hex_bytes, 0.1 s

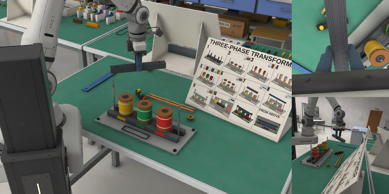R -33 639 1278, 0 100 1, 21 1 -98, 28. Base. Camera 1620, 0 52 85, 100 0 0

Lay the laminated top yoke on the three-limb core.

82996479B7F57FF997D95800800800
